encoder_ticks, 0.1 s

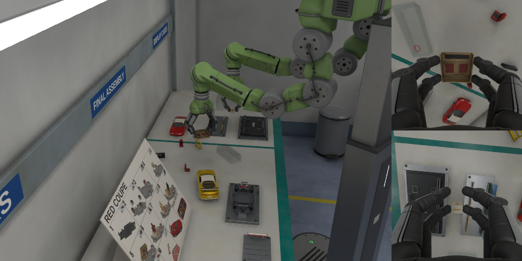R joints -25 22 43 35 63 -134 33, 527 73 124, -17 16 -97, 71 71 -1, 18, tips 18 -17 146, 18 17 147, -18 17 146, -18 -17 147. L joints 19 -16 67 58 125 141 -8, 468 336 114, 0 0 -100, 40 92 0, 53, tips 18 34 147, 18 -35 147, -18 -35 147, -18 35 147. Torso joints 750. Base. Camera -634 1418 875, 65 -62 -44, -69 -72 0
1762,2303,2543,2451,2765,521,2426,18,18,-17,146,18,17,147,-18,17,146,-18,-17,147,2270,1871,2810,2712,3470,3655,1961,53,18,34,147,18,-35,147,-18,-35,147,-18,35,147,750,0,0,2048

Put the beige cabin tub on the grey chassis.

1761,2303,2543,2451,2765,521,2427,17,18,-17,147,18,17,147,-18,13,145,-18,-13,146,2270,1871,2810,2712,3470,3655,1960,38,18,32,146,18,-32,146,-18,-32,146,-18,32,146,750,1,0,2103
